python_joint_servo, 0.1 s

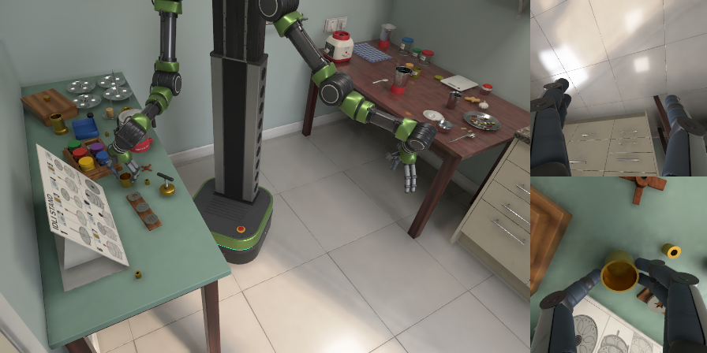R joints -9 12 80 -40 -91 -92, 547 -218 39, 0 0 -100, -17 99 0, 43, tips 0 -30 145, 12 30 146, -12 30 146. L joints 72 44 43 -28 -108 -47, 229 820 126, 6 13 -99, -89 -44 -11, 126, tips 0 75 145, 12 -74 147, -12 -74 147. Torso joints 726. Base. Camera 1406 594 1012, -73 -20 -66, -32 95 6
right.servo_j([-0.155, 0.209, 1.395, -0.698, -1.584, -1.603])
right.gripper.move(0.043)
right.move_thumb(0.000, -0.030, 0.145)
right.move_index(0.012, 0.030, 0.146)
right.move_middle(-0.012, 0.030, 0.146)
left.servo_j([1.252, 0.776, 0.758, -0.490, -1.878, -0.827])
left.gripper.move(0.126)
left.move_thumb(0.000, 0.075, 0.145)
left.move_index(0.012, -0.074, 0.147)
left.move_middle(-0.012, -0.074, 0.147)
torso.move(0.726)
base.move(0.000, 0.000, 0.000)

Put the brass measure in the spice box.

right.servo_j([-0.155, 0.209, 1.400, -0.698, -1.586, -1.606])
right.gripper.move(0.025)
right.move_thumb(0.000, -0.010, 0.139)
right.move_index(0.012, 0.014, 0.142)
right.move_middle(-0.012, 0.014, 0.142)
